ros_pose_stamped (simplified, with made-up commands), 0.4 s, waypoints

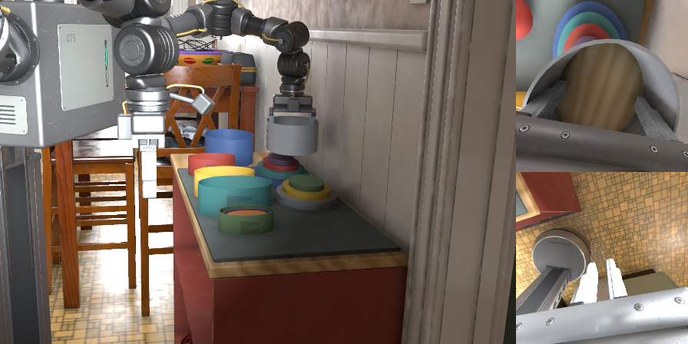R 410 -320 206, 0 0 -100, 40 -92 0, 15. L 465 561 142, 1 0 -100, 97 26 0, 103. Base. Camera 782 -1152 451, -23 95 -23, 97 24 2
right_pose: {position: {x: 0.4095, y: -0.3205, z: 0.2064}, orientation: {x: -0.979, y: -0.202, z: 0.001, w: 0.000}}
right_gripper: {position: 0.0154}
left_pose: {position: {x: 0.4654, y: 0.5615, z: 0.1418}, orientation: {x: 0.608, y: 0.794, z: 0.000, w: 0.003}}
left_gripper: {position: 0.1035}
base: {forward: 0.0000, left: 0.0000, turn_left: 0.000}

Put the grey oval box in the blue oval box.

right_pose: {position: {x: 0.4096, y: -0.3206, z: 0.2065}, orientation: {x: -0.979, y: -0.202, z: 0.001, w: 0.000}}
left_pose: {position: {x: 0.4206, y: 0.6544, z: 0.1445}, orientation: {x: 0.624, y: 0.782, z: 0.001, w: 0.002}}
left_gripper: {position: 0.1068}
